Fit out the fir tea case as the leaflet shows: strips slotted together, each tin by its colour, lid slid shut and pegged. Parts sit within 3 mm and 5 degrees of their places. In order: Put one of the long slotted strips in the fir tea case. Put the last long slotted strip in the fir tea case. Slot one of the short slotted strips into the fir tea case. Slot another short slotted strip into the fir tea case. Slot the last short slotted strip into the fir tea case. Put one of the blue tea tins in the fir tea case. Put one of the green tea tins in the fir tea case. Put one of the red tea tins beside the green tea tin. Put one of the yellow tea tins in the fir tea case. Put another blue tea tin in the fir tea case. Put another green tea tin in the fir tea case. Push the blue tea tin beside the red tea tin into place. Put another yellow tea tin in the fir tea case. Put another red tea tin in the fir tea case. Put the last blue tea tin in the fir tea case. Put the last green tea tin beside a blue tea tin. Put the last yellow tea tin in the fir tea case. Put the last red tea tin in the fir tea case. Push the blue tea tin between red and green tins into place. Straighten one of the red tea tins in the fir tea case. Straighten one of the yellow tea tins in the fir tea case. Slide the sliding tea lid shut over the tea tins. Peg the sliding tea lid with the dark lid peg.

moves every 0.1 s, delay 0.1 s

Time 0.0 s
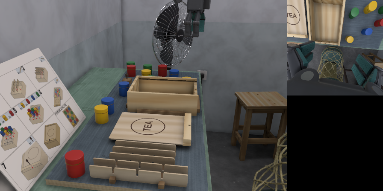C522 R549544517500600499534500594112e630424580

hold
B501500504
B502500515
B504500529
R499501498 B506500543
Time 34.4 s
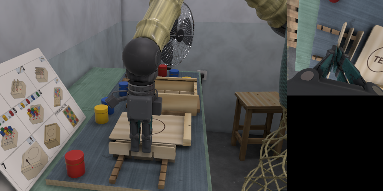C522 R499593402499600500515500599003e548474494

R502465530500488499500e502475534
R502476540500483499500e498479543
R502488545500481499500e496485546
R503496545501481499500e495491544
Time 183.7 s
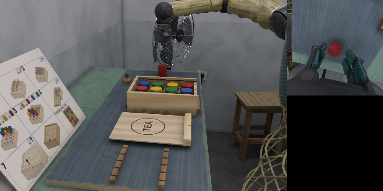C522 R524588593500600500401500515057e617524668

R500516500
R500512499
R500507499
R500503499
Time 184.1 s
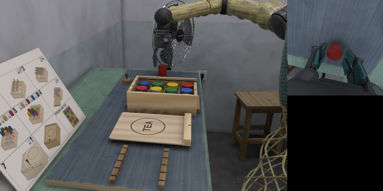C522 R524595593501600500401501515057e617526668

R500501499
hold
hold
R500499499500500501460
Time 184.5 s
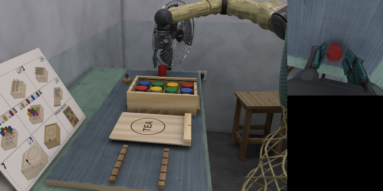C522 R523596593501600500401501515057e617526668

R500499499500500501460
R501499500500500500460
R500500500500500500490
R500499499500500500490
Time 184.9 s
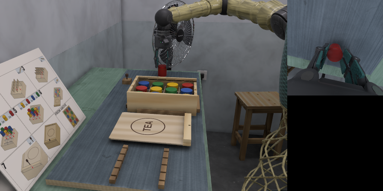C522 R524596593500600500401500515044e617527668

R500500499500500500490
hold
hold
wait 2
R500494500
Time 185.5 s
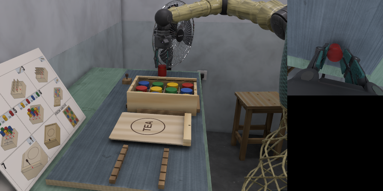C522 R524596593500600500401500515044e617527668

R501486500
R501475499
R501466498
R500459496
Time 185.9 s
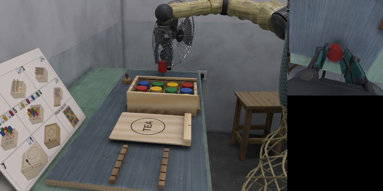C522 R524588593500600500401500515044e618527668

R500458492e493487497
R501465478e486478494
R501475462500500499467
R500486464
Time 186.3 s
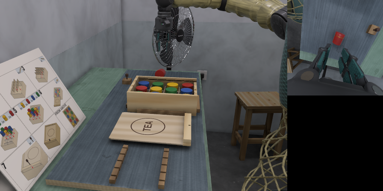C522 R524572587500600500401500515034e615521667

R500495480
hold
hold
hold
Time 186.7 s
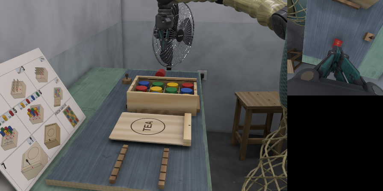C522 R524570580500600500401500515000e609512664

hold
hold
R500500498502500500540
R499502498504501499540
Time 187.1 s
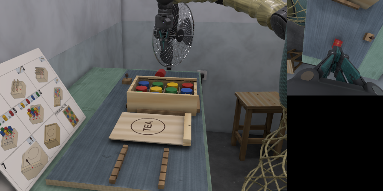C522 R524570580500600500401500515000e610512664

R497503496508501498540
R496504493511502497540
R496506491514502497528
R496509491516502497500
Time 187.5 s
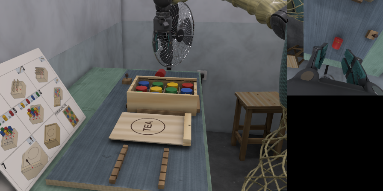C522 R522572578504599513402502517056e603503659

R495510491517503497500
R494513491517503497500
R494517491517502497500e459474462
R495521491516502497500e458482461
